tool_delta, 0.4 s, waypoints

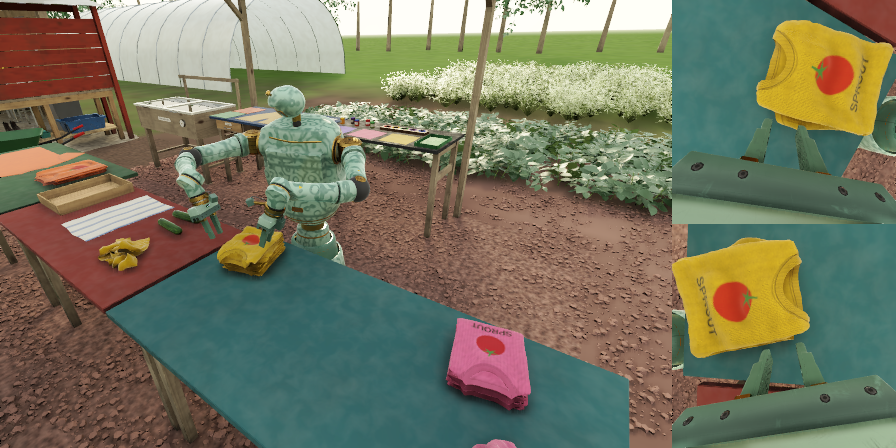R -460 642 1130, 29 94 -15, -34 -4 -94, 34. L -262 638 1060, -34 94 7, 32 5 94, 34. Base. Camera 786, -1 48 88, 100 2 0

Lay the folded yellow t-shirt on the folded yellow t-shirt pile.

R521449503504492500483 L520553504495493500483 B500500500
